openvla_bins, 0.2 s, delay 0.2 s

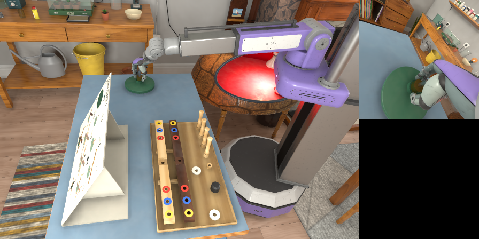R -206 -219 1231, -7 74 67, -73 -49 47, 35, tips 15 22 122, 24 71 123, 6 73 123, -8 28 68, -17 30 59. Camera 730, 8 -74 -67

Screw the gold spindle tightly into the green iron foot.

128 128 129 134 68 75 101 128 128 128 128 128 128 128 128 128 128 128 129 128 128 132
